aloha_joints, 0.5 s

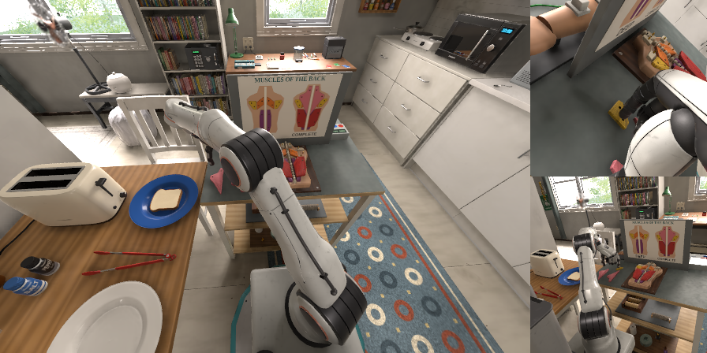R joints -36 41 65 -64 109 86, 643 284 815, 0 8 -100, 16 -98 -8, 67, tips 21 6 176, 21 127 178, 9 62 105, -14 57 94, -31 56 85. Torso joints 327. Base. Camera 20 151 1392, 66 -6 -75, -9 -100 0
[-0.626, 0.712, 1.133, -1.120, 1.904, 1.496, 0.49, 0.021, 0.006, 0.176, 0.021, 0.127, 0.178, 0.009, 0.062, 0.105, -0.014, 0.057, 0.094, -0.031, 0.056, 0.085, 0.327, 0.000, 0.000, 0.000]

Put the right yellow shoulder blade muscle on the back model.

[-0.625, 0.709, 1.129, -1.111, 1.911, 1.485, 0.49, 0.022, 0.005, 0.177, 0.022, 0.125, 0.179, 0.009, 0.062, 0.105, -0.014, 0.057, 0.094, -0.030, 0.056, 0.085, 0.327, 0.000, 0.000, 0.000]
